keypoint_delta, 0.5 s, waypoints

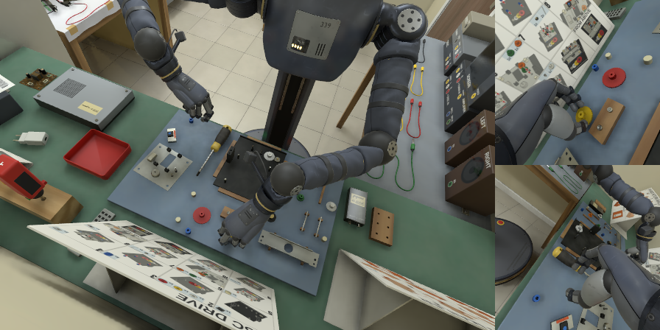R -89 600 556, 0 100 0, 92 0 -40, 35, tips 15 21 124, 23 72 125, 6 72 125, -10 40 66, -22 39 60. L 36 674 222, -4 100 -3, 79 5 60, 23, tips 15 -28 124, 24 -66 125, 6 -66 125, -10 -40 66, -21 -39 59. Camera 708, 9 84 54, 99 -10 0

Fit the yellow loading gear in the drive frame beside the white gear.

R500500500504500498496500502t500500500i500500500m500500500r500500500l500500500 L500503500492500494507501505t500495500i500505500m500505500r500500500l501500501
